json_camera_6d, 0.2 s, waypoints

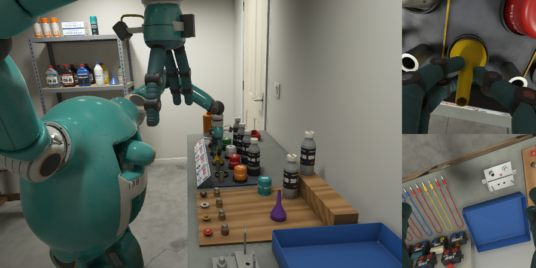R -50 -47 436, 4 96 29, 22 -29 93, 126, tips 0 -75 146, 12 74 147, -12 74 147. L 87 95 1383, 4 94 34, 20 32 -93, 5, tips 0 11 145, 12 -12 146, -12 -10 146. Base. Camera 572, -4 -96 -29
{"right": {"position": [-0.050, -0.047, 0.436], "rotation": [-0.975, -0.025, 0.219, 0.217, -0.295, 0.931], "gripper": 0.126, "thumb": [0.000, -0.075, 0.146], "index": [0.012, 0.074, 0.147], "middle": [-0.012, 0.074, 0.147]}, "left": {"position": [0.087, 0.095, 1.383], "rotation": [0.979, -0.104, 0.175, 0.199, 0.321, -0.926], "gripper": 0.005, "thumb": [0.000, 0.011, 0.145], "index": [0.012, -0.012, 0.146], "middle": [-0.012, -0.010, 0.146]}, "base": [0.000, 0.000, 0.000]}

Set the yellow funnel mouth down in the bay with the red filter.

{"right": {"position": [-0.050, -0.047, 0.436], "rotation": [-0.975, -0.025, 0.219, 0.217, -0.295, 0.931], "gripper": 0.126, "thumb": [0.000, -0.075, 0.146], "index": [0.012, 0.074, 0.147], "middle": [-0.012, 0.074, 0.147]}, "left": {"position": [0.087, 0.095, 1.382], "rotation": [0.979, -0.104, 0.175, 0.199, 0.321, -0.926], "gripper": 0.008, "thumb": [0.000, 0.013, 0.145], "index": [0.012, -0.014, 0.146], "middle": [-0.012, -0.012, 0.146]}, "base": [0.000, 0.000, 0.000]}
